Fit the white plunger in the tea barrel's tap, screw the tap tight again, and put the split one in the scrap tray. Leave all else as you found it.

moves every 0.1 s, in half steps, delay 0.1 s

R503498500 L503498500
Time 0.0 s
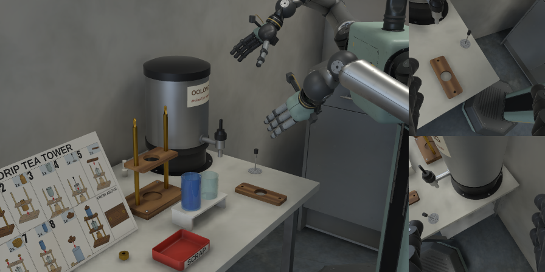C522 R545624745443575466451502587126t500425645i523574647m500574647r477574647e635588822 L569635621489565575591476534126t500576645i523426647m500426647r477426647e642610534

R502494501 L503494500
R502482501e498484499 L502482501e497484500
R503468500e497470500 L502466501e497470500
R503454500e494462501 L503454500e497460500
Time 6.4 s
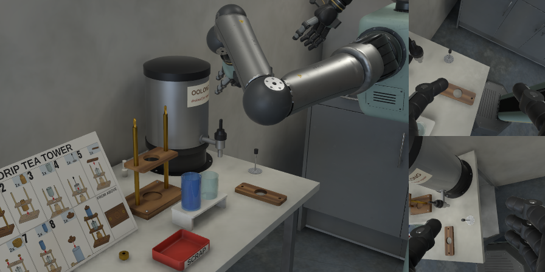C522 R590603730437577507559541570071t500450645i523539646m500539646r477539646e694575756 L539611630540565565591476467072t500551645i523398629m500461647r477398629e538588517

R450516449438566500500t500510500i500496500m500496500r500496500e419474520 Lt500491500m500504500
R439518444431576500500t500510500e412464516 Lt500491500
R438520443431580497500t500501500i500497500m500497500r500497500e420448509 Lt500491500
R441520442431582497500t500508499i500494499m500494499r500494499e422438498 Lt500499500i500500501m500507499r500500501
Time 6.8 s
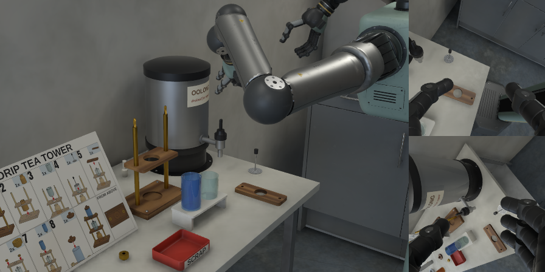C522 R577608719441581502581559505059t500459645i523536646m500536646r477536646e676567759 L539611630540565565591476467059t500541645i523398629m500464647r477398629e539588517

R441518445432584495500t500502500i500499500m500499500r500499500e423440494 Lt500492499i500504504m500517496r500504504
R443520446433584494500t500504500i500499500m500499500r500499500e411462493 Lt500498500i500501500m500499500r500501500
R443522446434584492500i500502501m500502501r500502501e409470489 Lt500497500
R441526448434586489500e411472483 Li500497497r500497497
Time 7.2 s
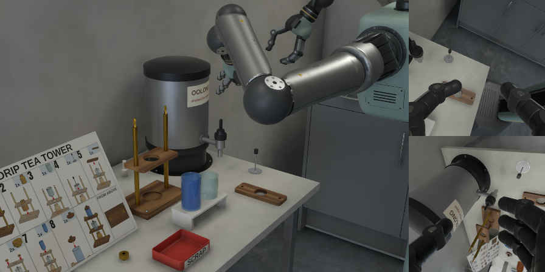C522 R564612706445584497562538431053t500462645i523533646m500533646r477533646e658556758 L539611629540565565591476467051t500537645i523401632m500469646r477401632e539587517

R442524451437586489500
R443524449441588487500i500501500m500501500r500501500 Li500496496r500496496
R445526450442588485500 Li500496496r500496496
R446526451445588485500e415508471
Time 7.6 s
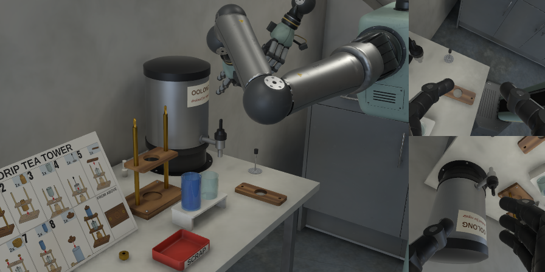C522 R551618695451587493504495400054t500463645i523535647m500535647r477535647e638555753 L539611629540565565591476467054t500537645i523401632m500465647r477401632e539587517

R447528454447590481500e417510468
R450530457450588481500e425498461
R450532459455590480500e429496459
R451534462459590478500e427504455
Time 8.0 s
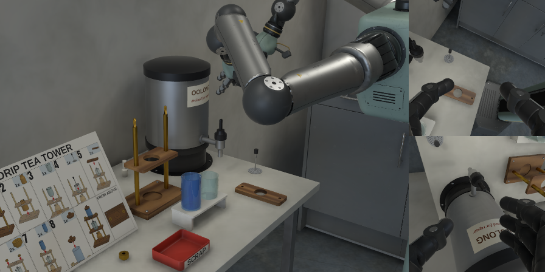C522 R539626685460591491439466428054t500463645i523535647m500535647r477535647e620555744 L539611629540565565591476467054t500537645i523401632m500465647r477401632e539588516

R453536463460590476500e432502451
R457538467465590477500e434508448
R459540471472590475500e435510443
R465546477477586474500e437508437
